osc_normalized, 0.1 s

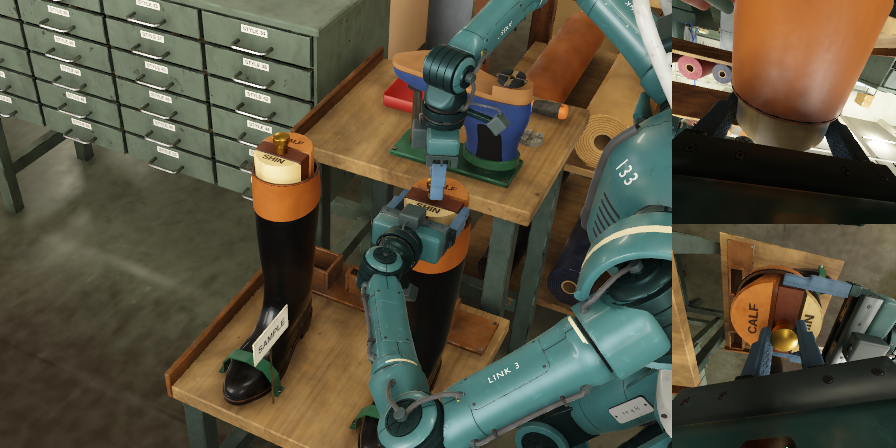R 404 -94 980, 1 0 -100, -34 94 0, 29. L 404 -92 938, -7 -99 -9, 100 -7 0, 93. Base. Camera 100 1016 1801, 31 -72 -62, -92 -40 1

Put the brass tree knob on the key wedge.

[0.000, 0.000, 0.000, 0.001, 0.007, -0.314, 0.99, 0.000, 0.000, 0.000, 0.000, 0.000, 0.000, -0.52, 0.000, 0.000, 0.000]
